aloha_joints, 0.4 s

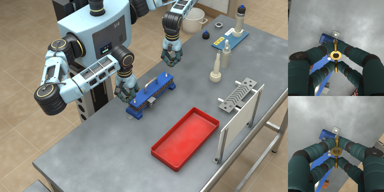R joints 92 51 -78 130 -80 99 54, 349 -144 138, 0 1 -100, -91 -43 0, 0, tips 18 -7 130, 19 10 131, -19 8 130, -19 -8 130. L joints 114 54 -99 130 -73 88 98, 349 153 138, 0 -1 -100, 92 39 0, 0, tips 18 7 130, 19 -9 131, -19 -8 130, -19 9 130. Torso joints 681. Base. Camera 1099 -805 1162, -49 50 -72, 74 67 -5
[1.981, 0.942, -1.733, 2.274, -1.280, 1.541, 1.714, 0.00, 0.018, 0.007, 0.130, 0.019, -0.009, 0.131, -0.019, -0.008, 0.130, -0.019, 0.009, 0.130, 1.614, 0.899, -1.362, 2.261, -1.394, 1.733, 0.941, 0.00, 0.018, -0.007, 0.130, 0.019, 0.010, 0.131, -0.019, 0.008, 0.130, -0.019, -0.008, 0.130, 0.681, 0.000, 0.000, 0.000]

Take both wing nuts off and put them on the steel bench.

[1.960, 1.130, -1.730, 2.313, -1.323, 1.606, 1.248, 0.00, 0.018, -0.007, 0.124, 0.019, 0.014, 0.118, -0.019, 0.014, 0.119, -0.019, -0.012, 0.120, 1.630, 1.088, -1.381, 2.309, -1.390, 1.731, 1.143, 0.00, 0.018, 0.007, 0.123, 0.019, -0.012, 0.119, -0.019, -0.011, 0.120, -0.019, 0.011, 0.120, 0.680, 0.000, 0.000, 0.000]
